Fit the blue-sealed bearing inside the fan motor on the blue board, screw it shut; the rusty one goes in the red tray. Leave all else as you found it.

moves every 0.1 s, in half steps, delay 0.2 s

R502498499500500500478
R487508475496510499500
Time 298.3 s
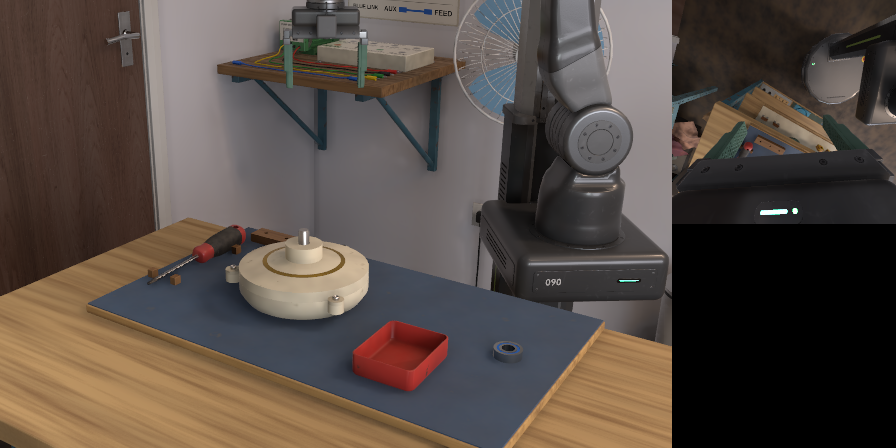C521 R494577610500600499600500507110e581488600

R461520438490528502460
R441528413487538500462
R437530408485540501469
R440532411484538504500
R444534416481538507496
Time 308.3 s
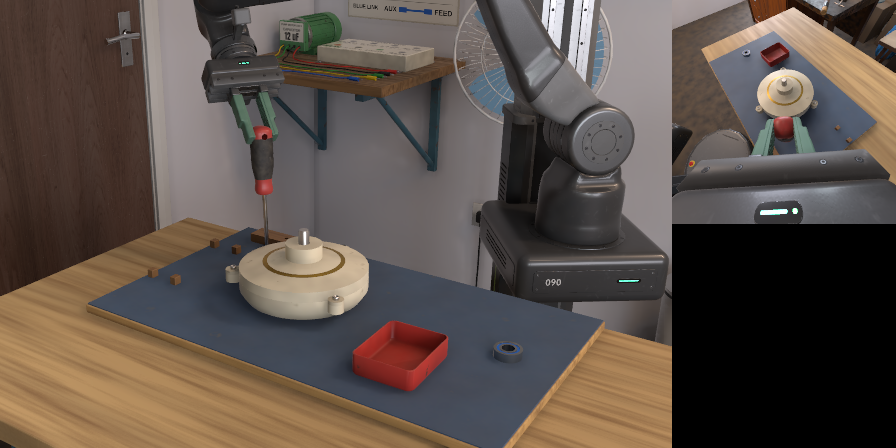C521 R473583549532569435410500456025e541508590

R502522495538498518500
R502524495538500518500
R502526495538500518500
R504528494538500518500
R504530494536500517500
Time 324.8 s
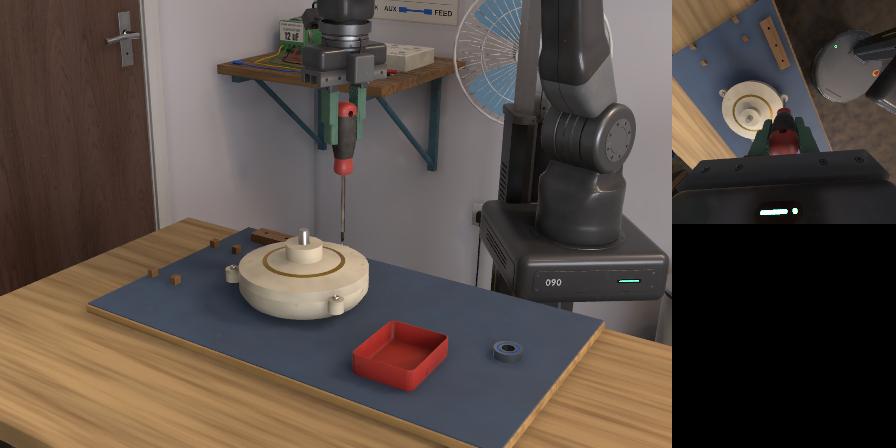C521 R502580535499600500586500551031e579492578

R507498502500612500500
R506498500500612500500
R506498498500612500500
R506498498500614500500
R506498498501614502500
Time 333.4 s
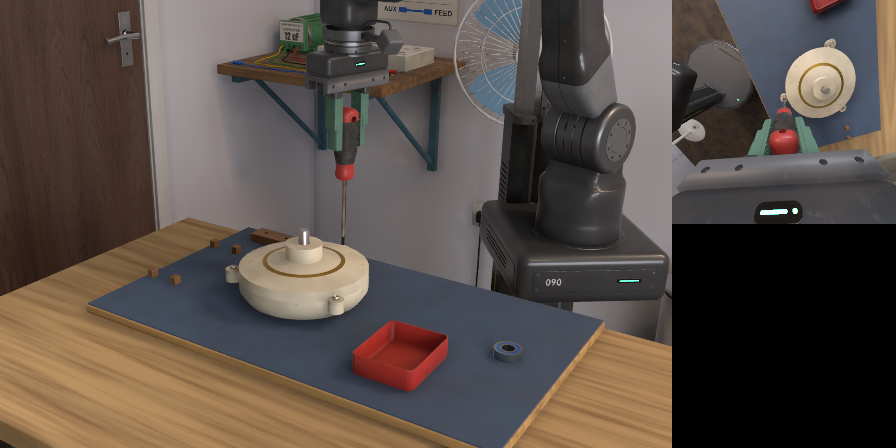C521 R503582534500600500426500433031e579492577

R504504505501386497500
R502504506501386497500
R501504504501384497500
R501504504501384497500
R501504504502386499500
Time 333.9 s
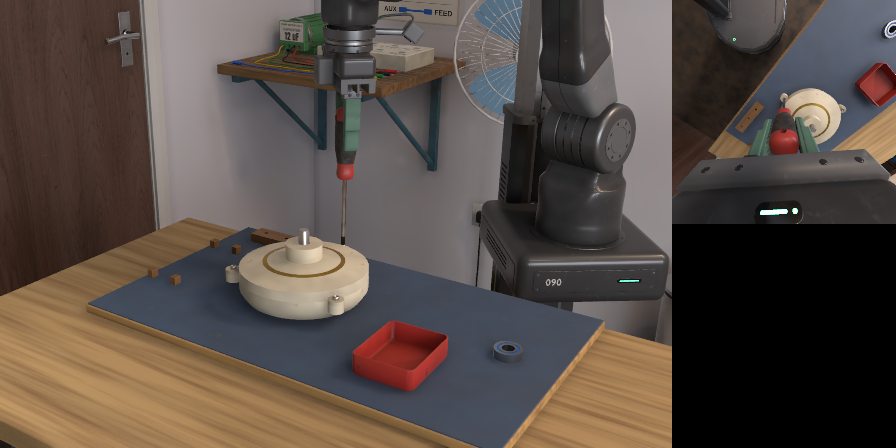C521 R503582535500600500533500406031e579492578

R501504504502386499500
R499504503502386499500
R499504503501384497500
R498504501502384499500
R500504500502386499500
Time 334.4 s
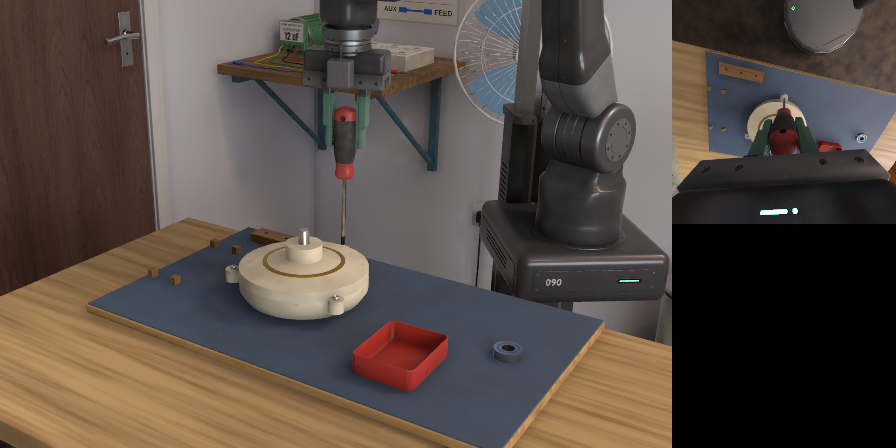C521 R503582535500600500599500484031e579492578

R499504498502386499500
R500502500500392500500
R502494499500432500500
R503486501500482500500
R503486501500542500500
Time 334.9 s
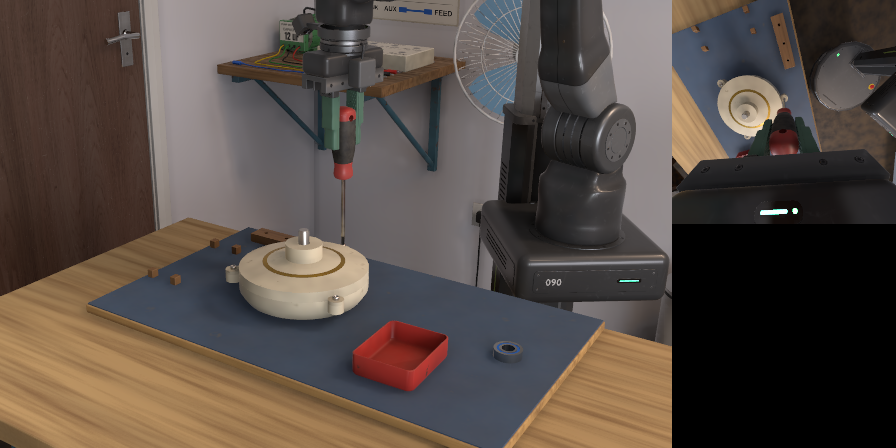C521 R502582535500600500563500578031e578492578

R503494503500590500500
R506498504500610500500
R506498504501612502500
R507498502501612502500
R506498500500612500500
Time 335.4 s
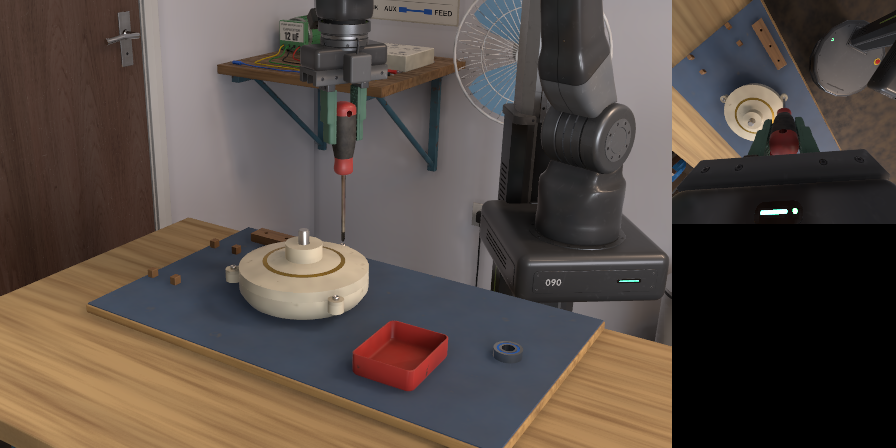C521 R502580535500600500591500542031e579492578

R504498501500612500500
R504498501500612500500
R506498498500612500500
R506498498498614501500
R503500497499614503500
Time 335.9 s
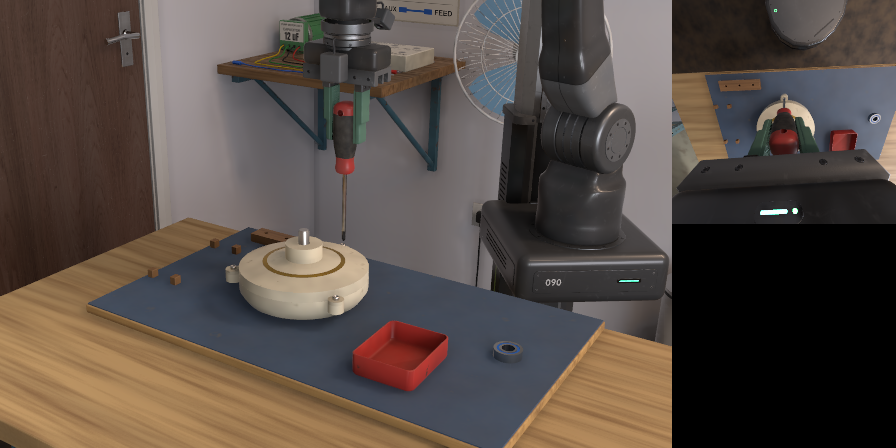C521 R503580535500600501581500441031e579492578

R503500497501612502500
R503498497500612500500
R501498497498612501500
R501498497498612501500
R501498497500612500500
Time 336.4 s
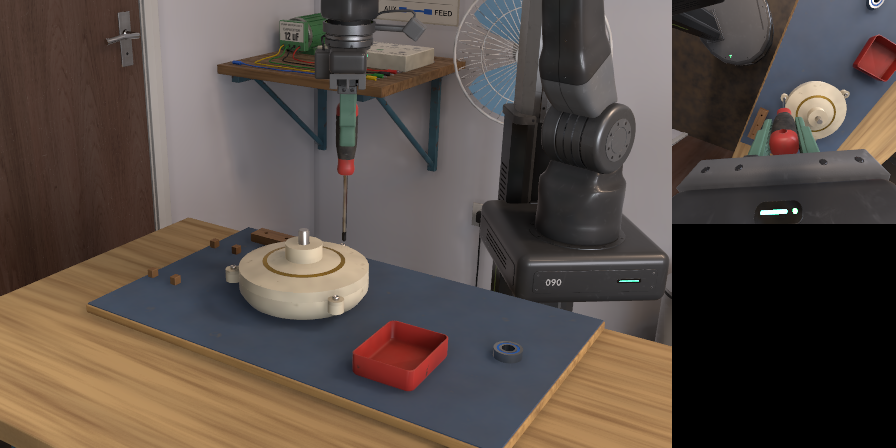C521 R504580534500600500486500401031e579492578

R499498498500614500500
R499498498501614502500
R497498499501612502500
R498500501499612503500
R498502501499612503500
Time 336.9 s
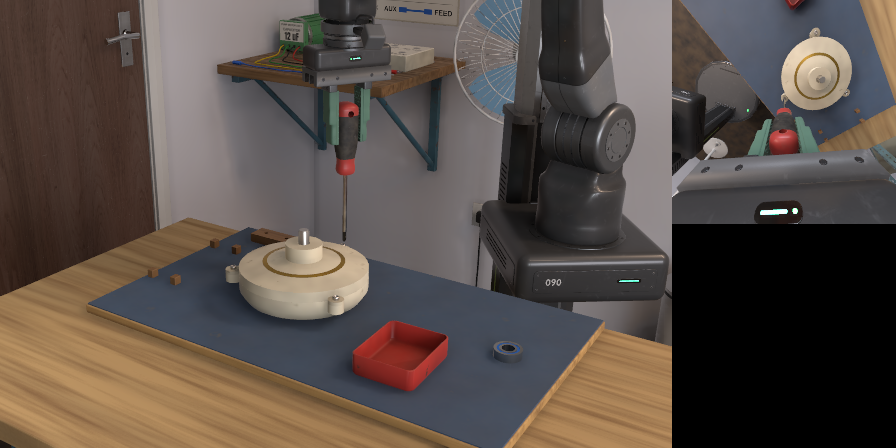C521 R503580533501600500411500455031e579492578

R499504503500606500500
R501508502500566500500
R503510501
R503506501
hold
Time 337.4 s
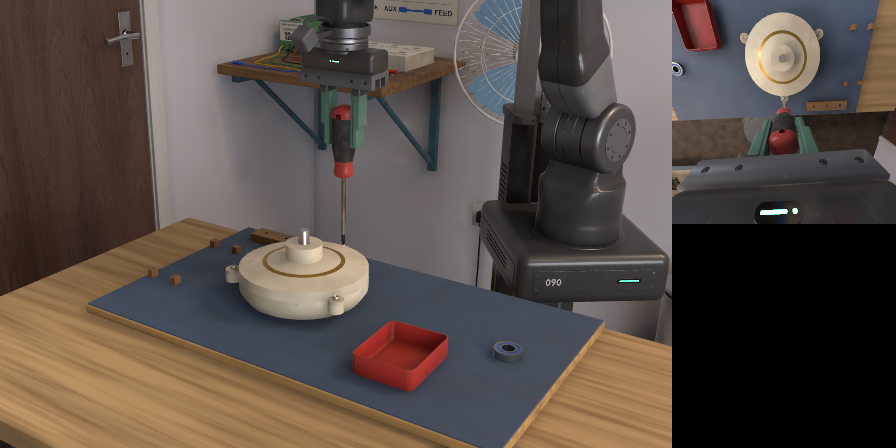C521 R502581533500600500415500553031e578492577

hold
R504504499500452500500
R506504498500406500500
R506504500499388498500
R506504500499386498500
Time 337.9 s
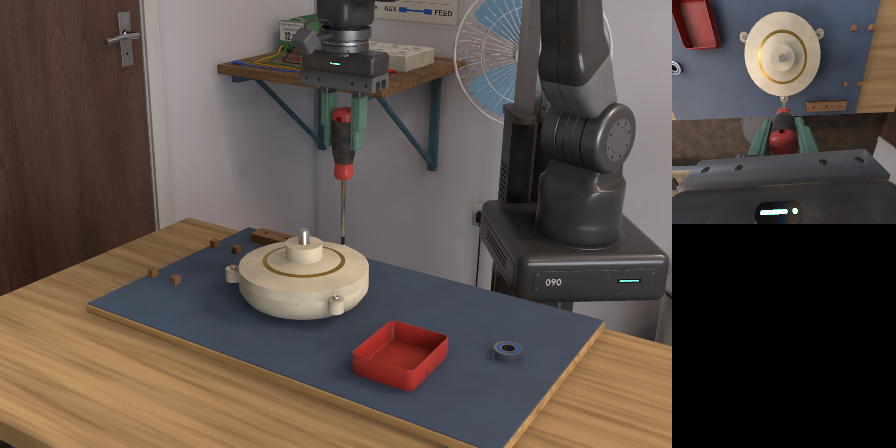C521 R502582533500600500409500542031e578492577

R507504502499384498500
R507504502499384498500
R505504502499386498500
R505504502501386497500
R505504502501384497500
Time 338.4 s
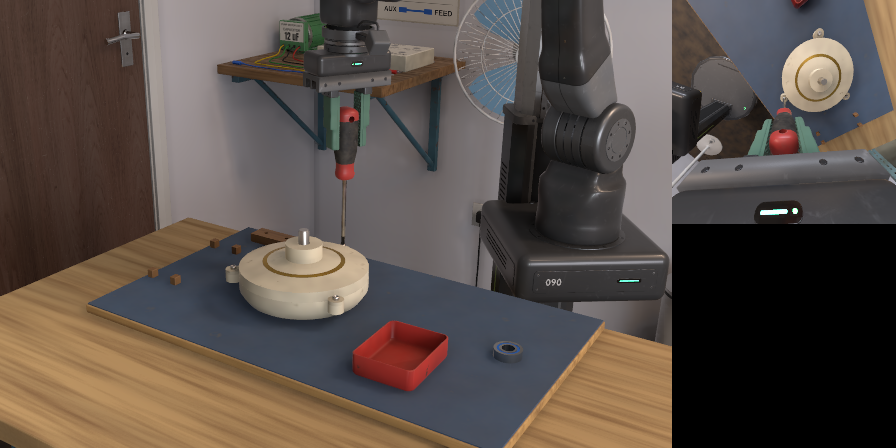C521 R503582534500600500419500441031e579492577

R506504504499384498500
R504504505499386498500
R502504506501386497500
R501504504501384497500
R501504504502384499500
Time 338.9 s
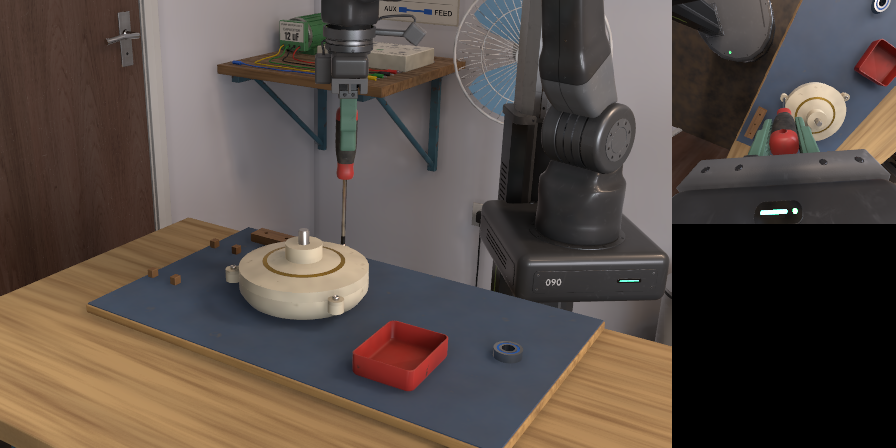C521 R503582534500600500502500400031e579492578

R501504504502386499500
R499504503502386499500
R499504503501386497500
R499504503502384499500
R500504500500384500500
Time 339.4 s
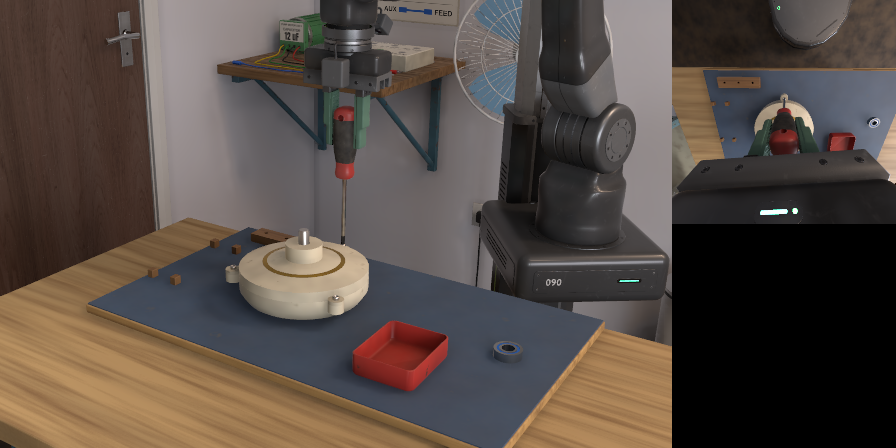C521 R503582535500600500593500463031e579492578

R500504500502386499500
R499504498502386499500
R499502498500392500500
R500494500500432500500
R503486501500482500500
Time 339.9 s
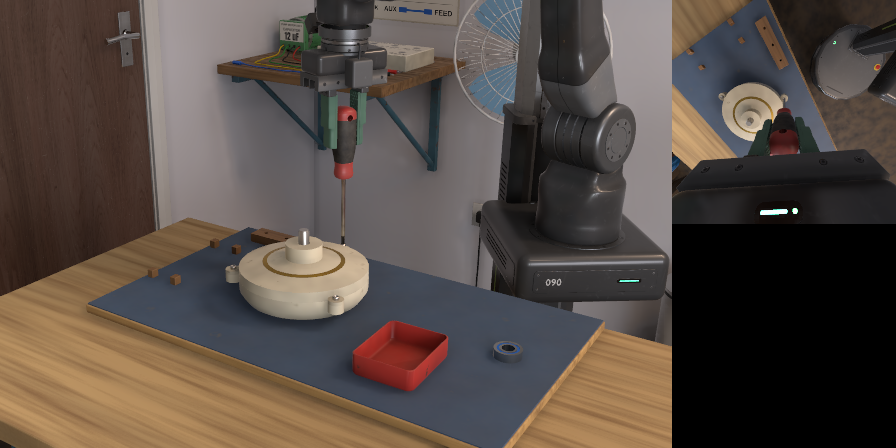C521 R502581535500600500577500564031e578492578

R503486503500542500500
R505492502500590500500
R505498502500610500500
R505498502501612502500
R505498502501612502500
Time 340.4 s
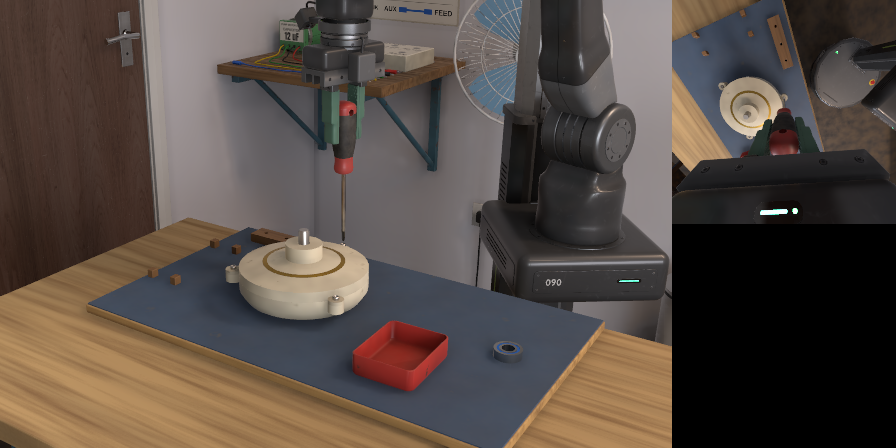C521 R502580535500600500580500560031e579492578

R507498502500612500500
R506500500500612500500
R504500499500612500500
R504498499498612501500
R504498499499614503500
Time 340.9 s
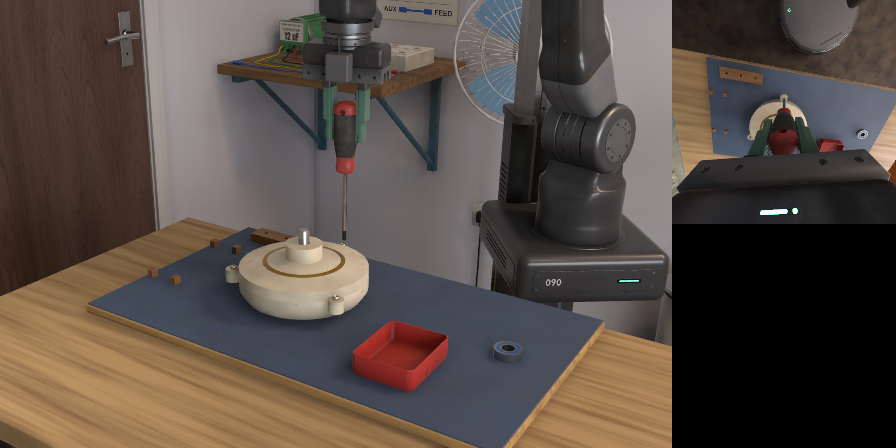C521 R503580535500600501591500459031e579492578

R506498498501614502500
R505498496500612500500
R503498497500612500500
R501498497498612501500
R501498497499612503500
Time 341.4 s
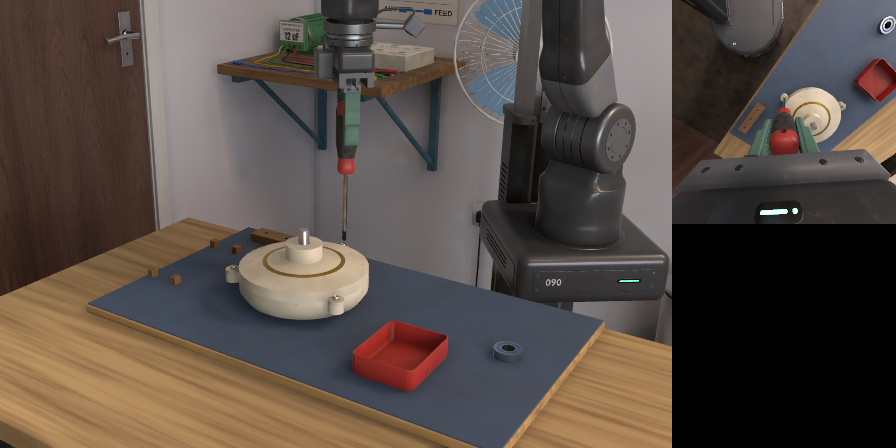C521 R504580534500600500518500402031e579492578

R499498498501614502500
R499500498500614500500
R499500498498612501500
R500498500499612503500
R498498501501612502500
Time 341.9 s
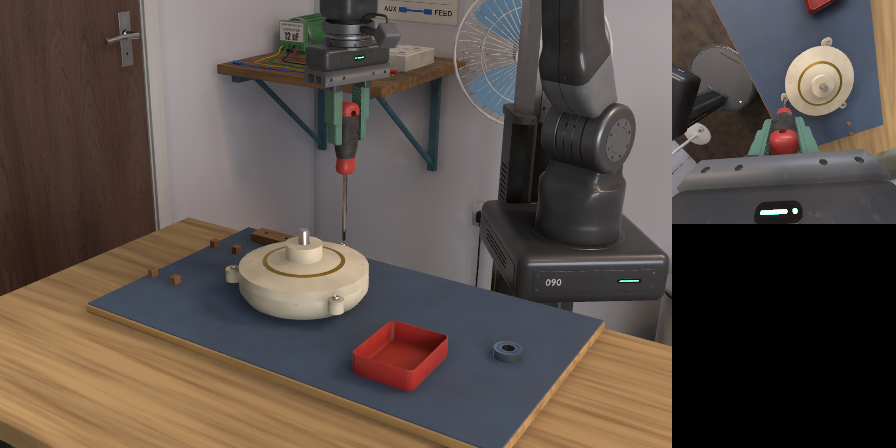C521 R503580533500600500416500446031e579492578

R498500501500612500500
R498504501500606500500
R501508502500566500500
R501512502
hold
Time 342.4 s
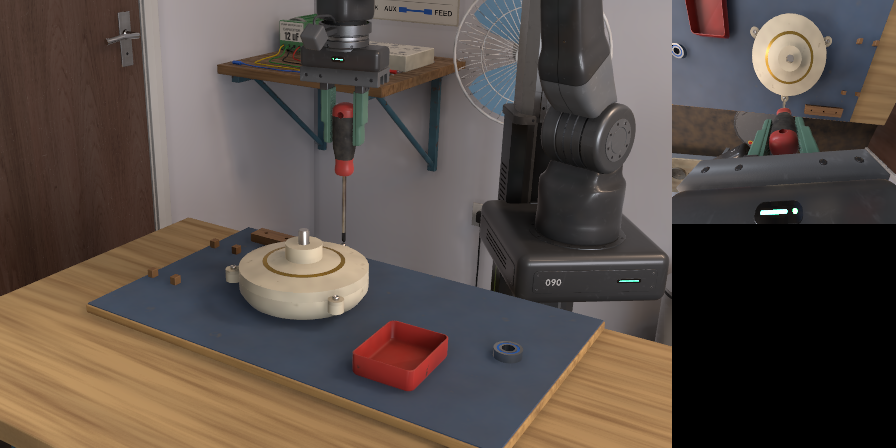C521 R502580533500600500411500545031e578492577

R504504501500500500500
hold
hold
R504504499499452498500
R504504499499404498500
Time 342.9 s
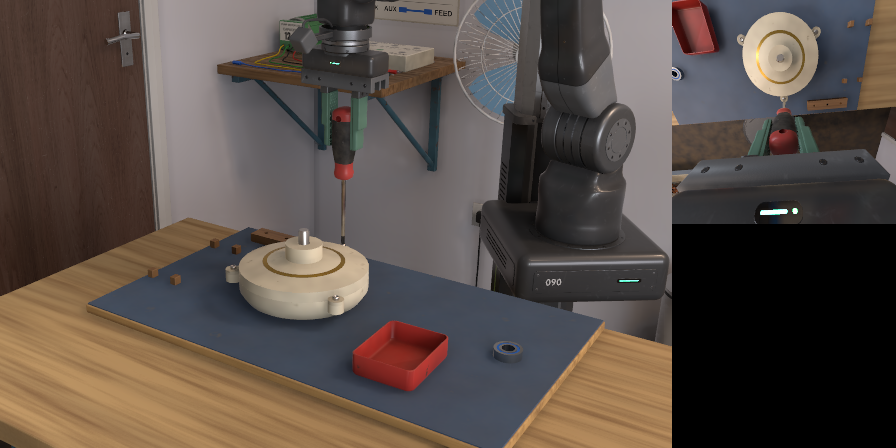C521 R502581533499600500416500554031e578492577

R506504500499388498500
R506504500499386498500
R507504502500384500500
R507504502499384498500
R505504502499386498500
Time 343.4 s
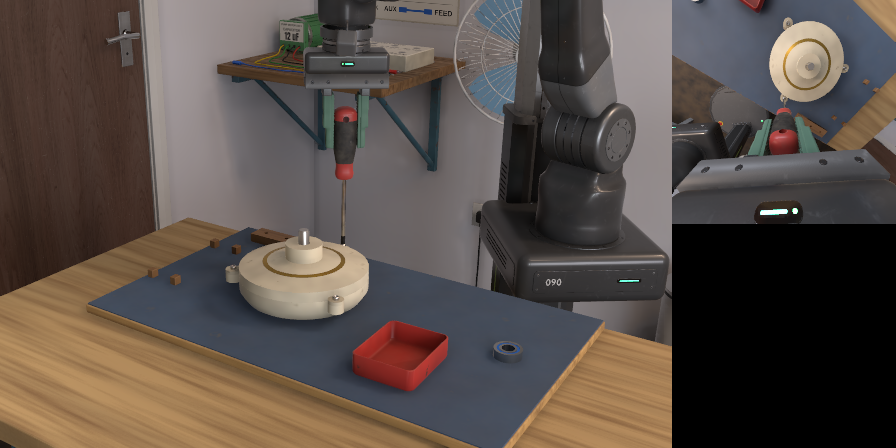C521 R503581533500600500400500491031e578492577

R505504502501386497500
R505504502499384498500
R504504505499384498500
R504504505499386498500
R503504503502386499500
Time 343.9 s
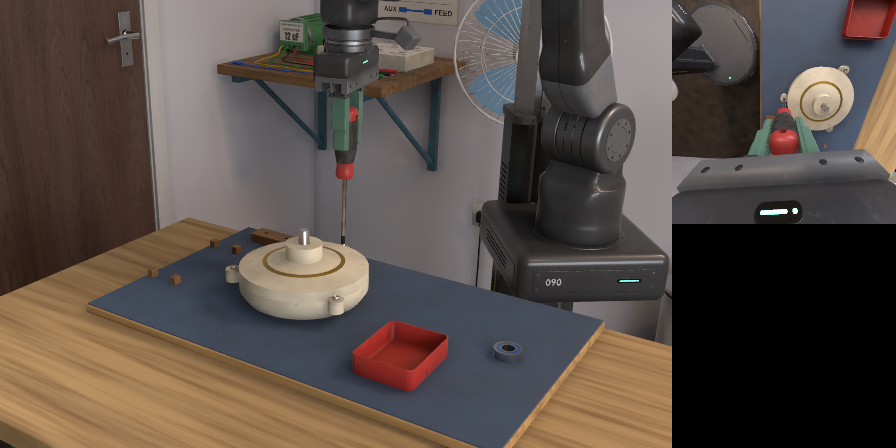C521 R503581534500600500470500404031e579492578

R501504504502384499500
R501504504501384497500
R499504504501386497500
R499504503502386499500
R499504503502386499500
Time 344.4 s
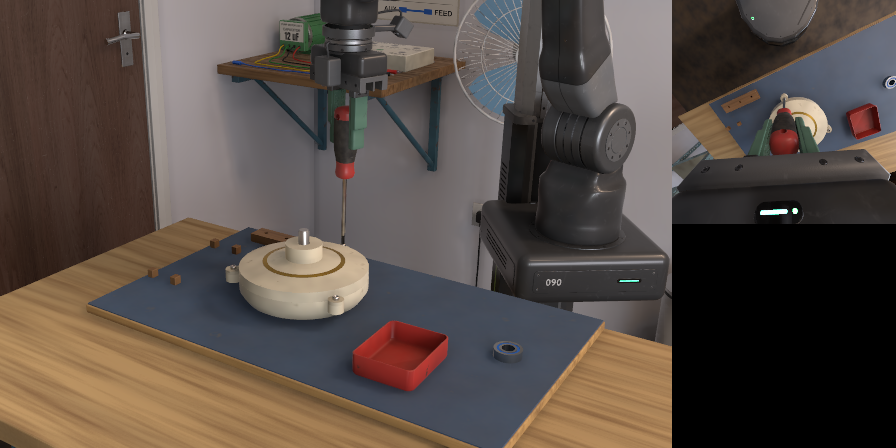C521 R503581535500600500570500428031e579492578

R499504503502384499500
R498504501500384500500
R500504500500386500500
R499504498502386499500
R499502498502392499500
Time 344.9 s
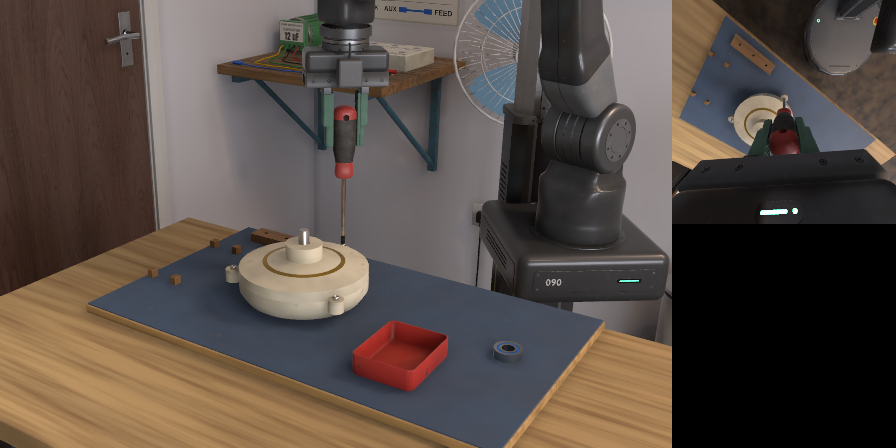C521 R502581535500600500596500527031e578492578

R502494499500432500500
R503486501500482500500
R503486501500542500500
R503494503500590500500
R506498504501608502500
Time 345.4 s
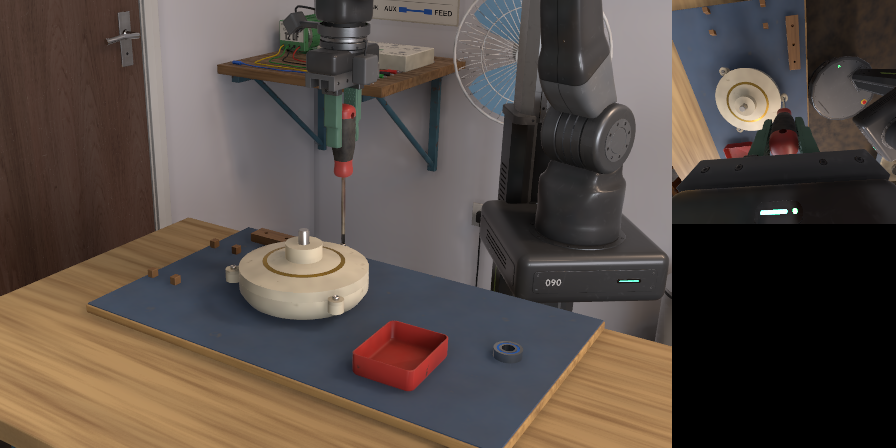C521 R502580535500600500556500583031e578492578

R507498502501612502500
R506498500500612500500
R505498502500612500500
R504498501500614500500
R506498500499614503500
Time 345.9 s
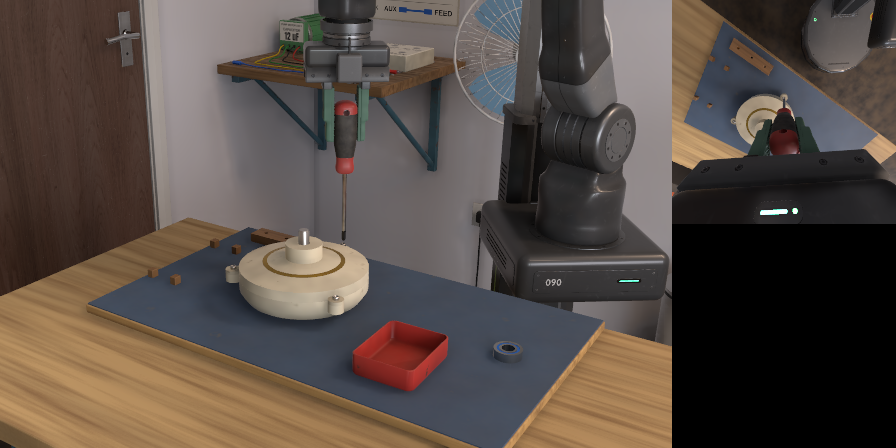C521 R503580535500600500600500501031e579492578

R506498498499612503500
R506498498500612500500
R503500497500612500500
R503500497500612500500
R503498497498612501500
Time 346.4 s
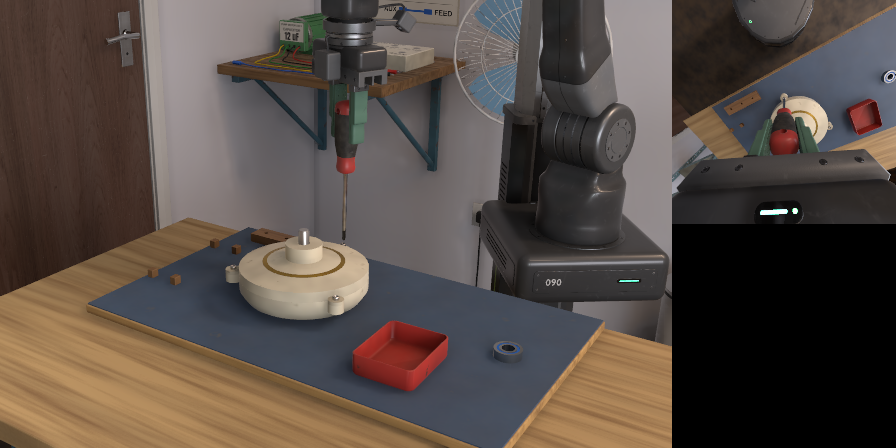C521 R503579535500600500558500418031e580491578

R501498497499614503500
R501498497501614502500
R501498497500612500500
R499498498498612501500
R497498499499612503500
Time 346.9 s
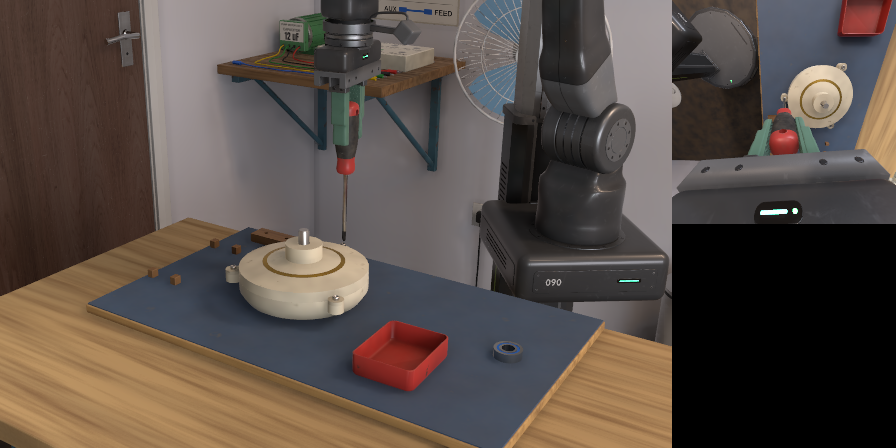C521 R504580534500600500446500416031e579492578

R498498501501612502500
R498500501500614500500
R498502501498614501500
R498504501501604502500
R501508502500564500500
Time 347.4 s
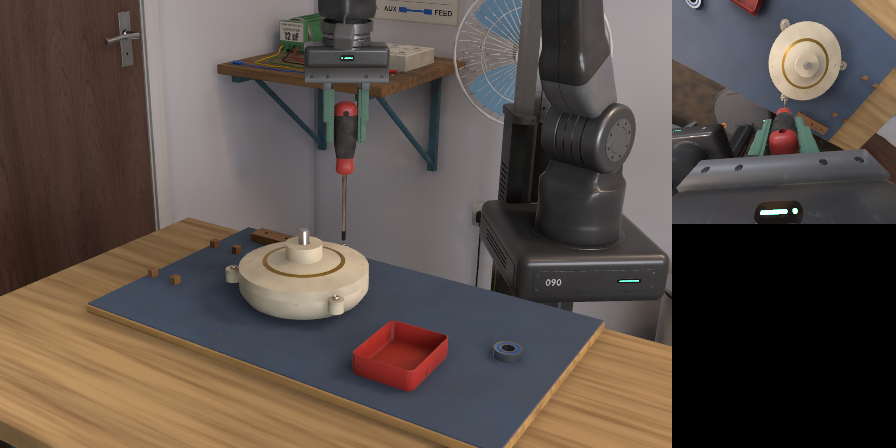C521 R503580533500600500400500507031e579492577

R503510501500522500500
R503508501
hold
hold
R504504499500456500500
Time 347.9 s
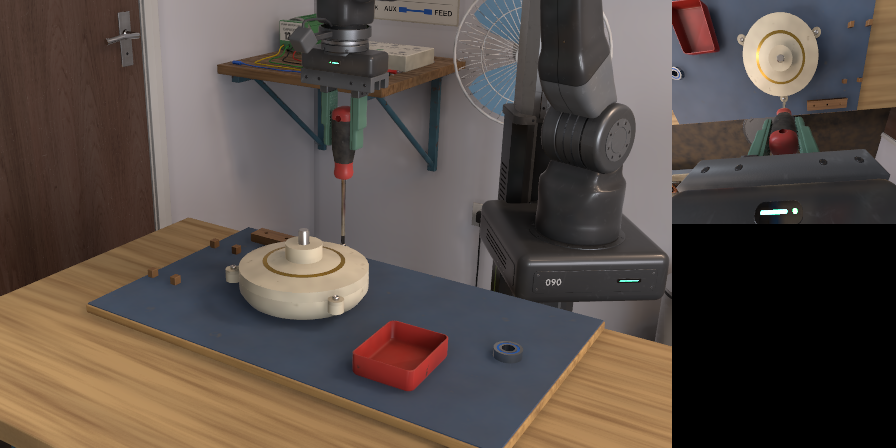C521 R502581533500600500416500554031e578492577

R506504500500412500500
R506504500499394498500
R504504501499392498500
R504504501499392498500
R507504502499392498500
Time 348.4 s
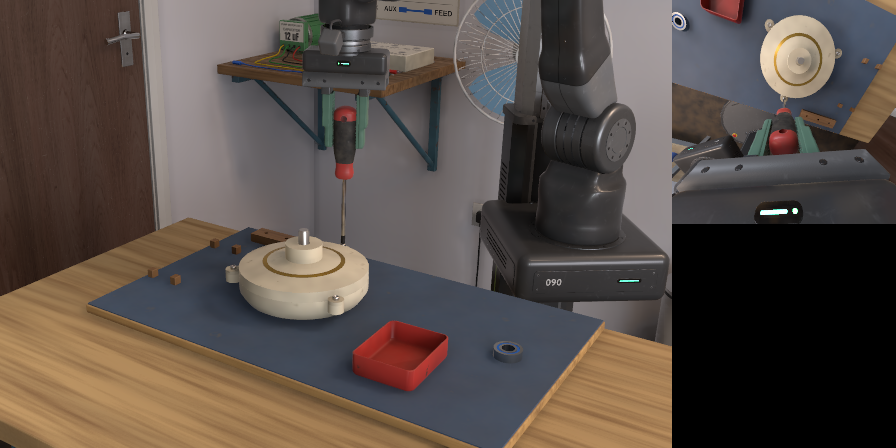C521 R503581533500600500400500505031e578492577

R507504502500392500500
R505504502500392500500
R503504503501392497500
R503504503501392497500
R504504505499392498500
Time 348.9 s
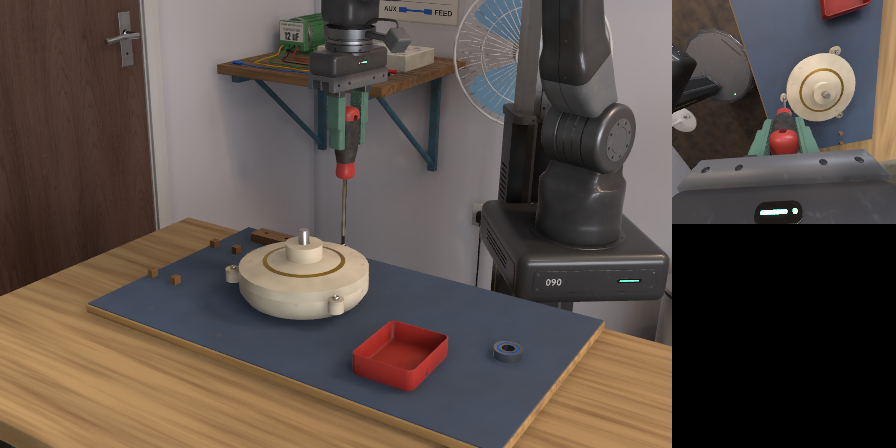C521 R503581534499600500442500418031e579492578

R504504505499392498500
R501504504502394499500
R501504504502394499500
R501504504501392497500
R499504504499392498500
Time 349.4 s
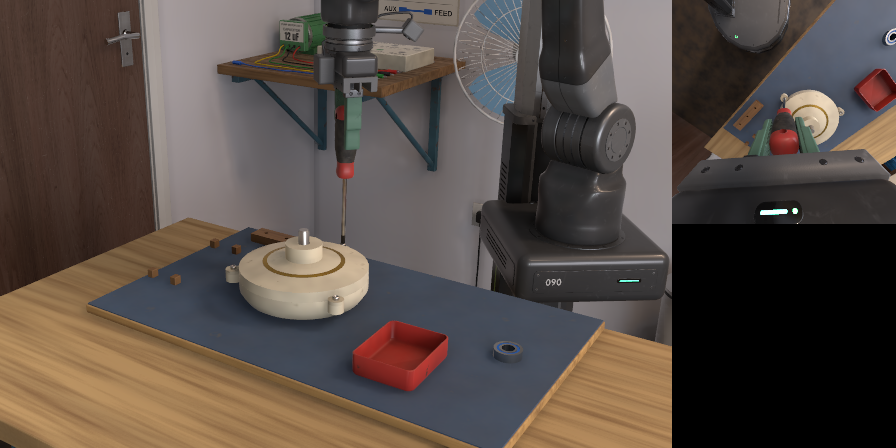C521 R503581535500600500537500407031e579492578

R499504503502392499500
R500504500502392499500
R500504500502392499500
R499504503500400500500
R501504502500436500500
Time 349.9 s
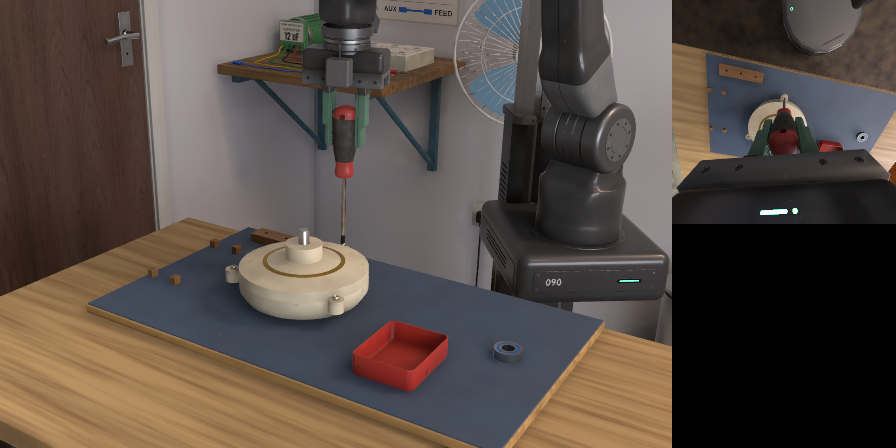C521 R503581535500600500598500482031e579492578

hold
hold
hold
R501490502
R502472499500506500500
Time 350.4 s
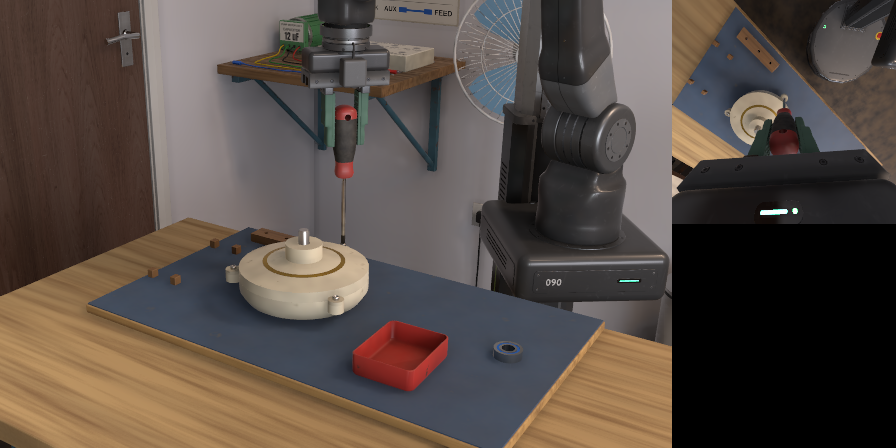C521 R502581535500600500596500529031e579492578

R503450486500546500500
R506440470500590500500
R504458447500610500500
R504482428500616500500
R502494418500616500500
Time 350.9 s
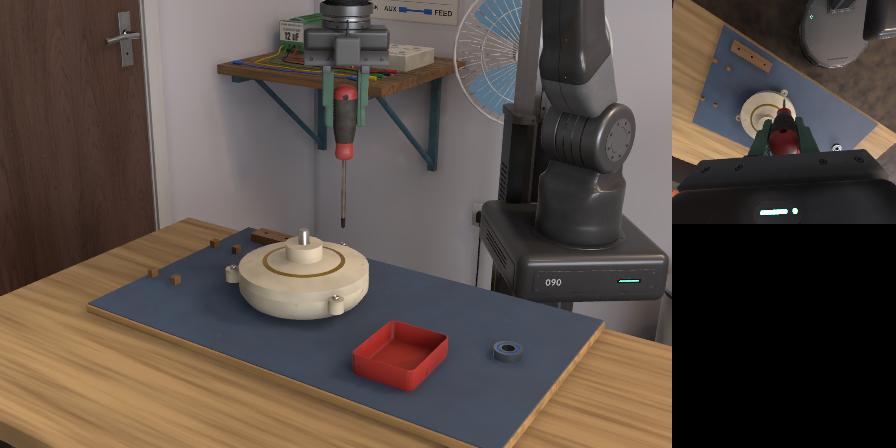C521 R503572532500600500600500495031e580491578

R504494418499616503500
R505494420499616503500
R503494420498616501500
R501494419498616501500
R499498422498612501500
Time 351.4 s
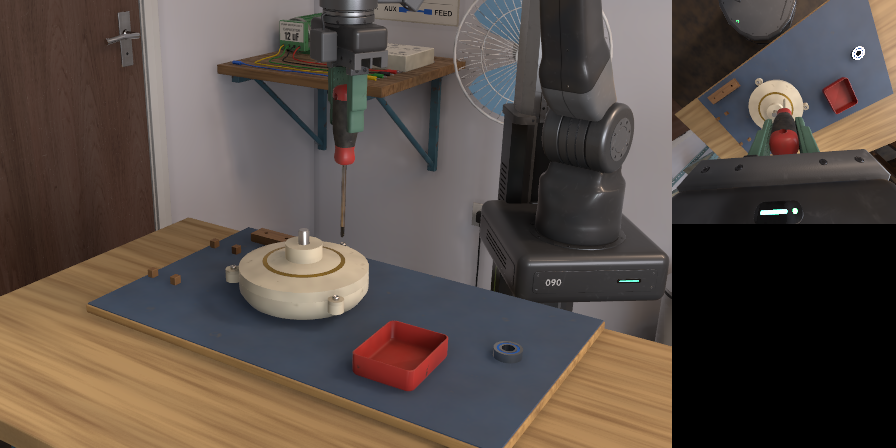C521 R503569510500600501541501409031e575496566

R499512439499594503500
R497524461499572503500
R496522482498540501500
R497516499498514501500
R499510504
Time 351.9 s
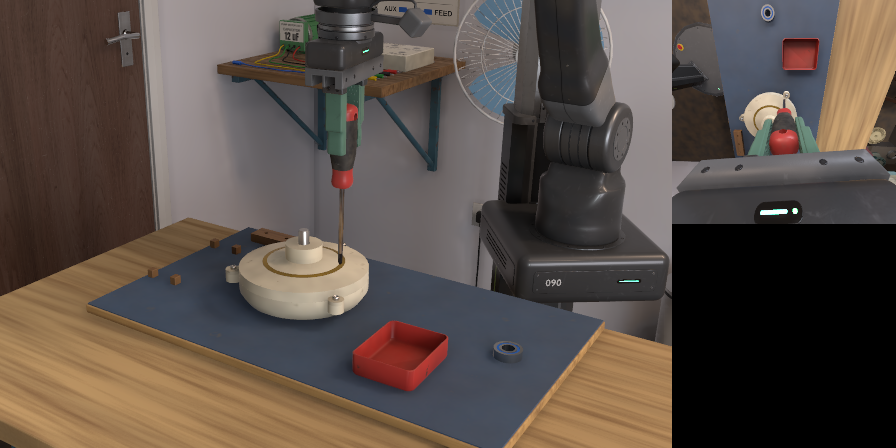C521 R502572492500600501451501413031e570503554

R499506504
hold
R501500504
hold
hold
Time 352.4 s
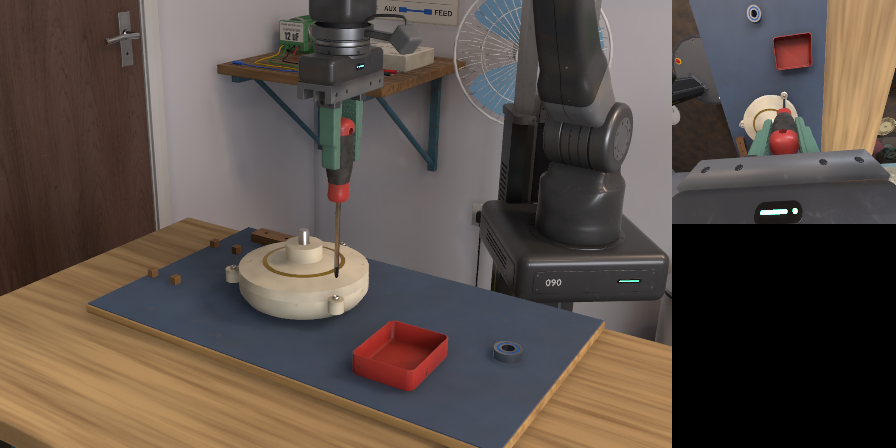C521 R501575492500600500446500416031e569504553

R503498501
hold
R503506501
R503522503
R503530503
R501524504
R501516504
